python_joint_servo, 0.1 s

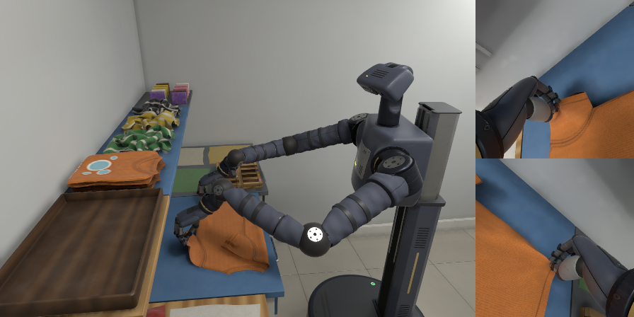R joints 68 16 -66 68 35 -62 42, 721 -46 829, 13 2 -99, 98 17 13, 0, tips 15 47 121, 22 57 125, 4 55 124, -13 52 122, -28 54 109. L joints 62 31 -49 74 30 -71 40, 733 260 867, 13 3 -99, -98 -17 -13, 0, tips 14 -48 121, 21 -58 126, 5 -51 123, -12 -50 122, -28 -51 109. Torso joints 595. Base. Camera 461 1144 1556, 10 -91 -41, -100 -9 -2
right.servo_j([1.180, 0.273, -1.159, 1.194, 0.617, -1.078, 0.735])
right.gripper.move(0.000)
right.move_thumb(0.015, 0.047, 0.121)
right.move_index(0.022, 0.057, 0.125)
right.move_middle(0.004, 0.055, 0.124)
right.move_ring(-0.013, 0.052, 0.122)
right.move_little(-0.028, 0.054, 0.109)
left.servo_j([1.085, 0.543, -0.848, 1.286, 0.531, -1.243, 0.697])
left.gripper.move(0.000)
left.move_thumb(0.014, -0.048, 0.121)
left.move_index(0.021, -0.058, 0.126)
left.move_middle(0.005, -0.051, 0.123)
left.move_ring(-0.012, -0.050, 0.122)
left.move_little(-0.028, -0.051, 0.109)
torso.move(0.595)
base.move(0.000, 0.000, 0.000)

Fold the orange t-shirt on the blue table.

right.servo_j([1.149, 0.313, -1.162, 1.286, 0.533, -1.055, 0.803])
right.move_thumb(0.019, 0.068, 0.110)
right.move_index(0.020, 0.041, 0.119)
right.move_middle(0.004, 0.048, 0.121)
left.servo_j([1.046, 0.602, -0.833, 1.450, 0.489, -1.277, 0.768])
left.move_thumb(0.019, -0.069, 0.110)
left.move_index(0.020, -0.037, 0.117)
left.move_middle(0.005, -0.047, 0.121)
left.move_ring(-0.012, -0.049, 0.122)
